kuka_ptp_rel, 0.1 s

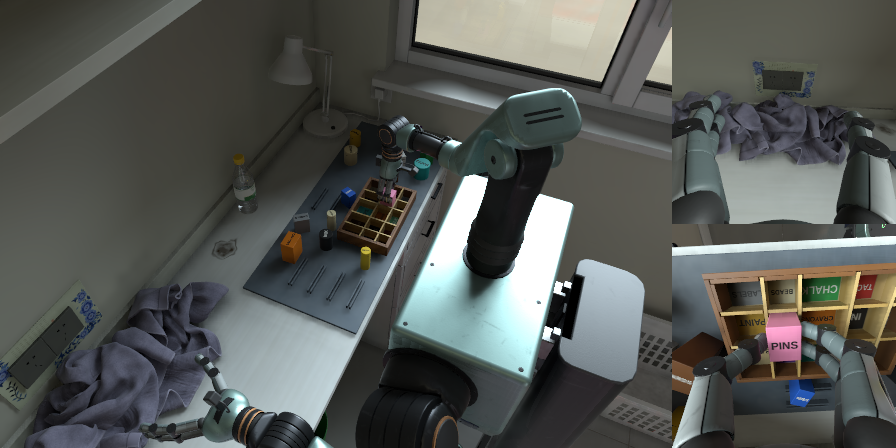R joints 7 52 64 53 -82 -111, 405 -615 84, -1 2 -100, -1 100 2, 29, tips 0 -23 145, 12 23 146, -12 23 146. L joints -29 6 138 -3 -30 98, 481 246 315, 98 0 -19, 0 -100 0, 126, tips 0 75 145, 12 -74 147, -12 -74 147. Torso joints 810. Base. Camera 42 474 1210, 30 -60 -74, -90 -44 -1

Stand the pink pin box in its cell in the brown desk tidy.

R: PTP_REL {A1 0.30, A2 -0.61, A3 -0.85, A4 -0.57, A5 0.48, A6 -0.46}
R: GRIP(14.2)
